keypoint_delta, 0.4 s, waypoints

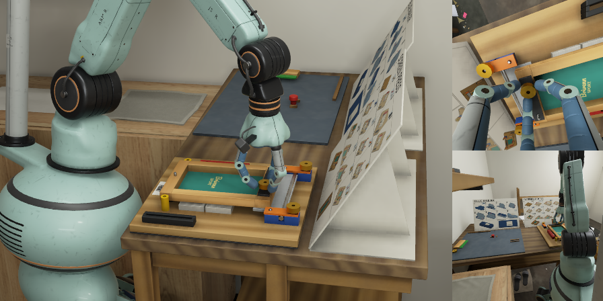R 56 687 1320, 0 100 0, -50 0 87, 29, tips 0 -22 146, 19 11 147, -19 11 146. Base. Camera 766, -1 42 91, 100 3 0

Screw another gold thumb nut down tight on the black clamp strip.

R500500499488500520510500482t500510497i487493495m512493496 B500500500
